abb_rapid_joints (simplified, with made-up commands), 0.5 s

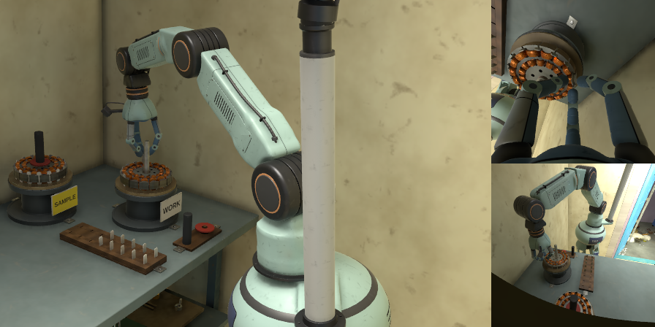R joints 49 48 59 2 76 66, 383 -477 174, -13 5 -99, -43 -90 1, 17, tips 0 -17 147, 13 8 146, -15 8 147. Torso joints 288. Base. Camera 6 1157 806, 5 -93 -37, -99 -8 7
MoveAbsJ [49.3,47.8,58.9,1.5,75.5,65.8], v10, fine, tool0;
g_MoveTo 16.6;
Set_thumb [0.0,-16.8,146.7];
Set_index [12.8,8.1,145.5];
Set_middle [-14.8,8.1,146.7];
Set_torso [288.4];
Set_base [0.0,0.0,0.0];

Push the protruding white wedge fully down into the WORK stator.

MoveAbsJ [47.1,57.2,40.4,-2.2,90.8,88.3], v150, fine, tool0;
g_MoveTo 18.9;
Set_thumb [0.0,-18.5,146.7];
Set_index [14.9,8.2,146.9];
Set_middle [-15.5,8.5,146.8];
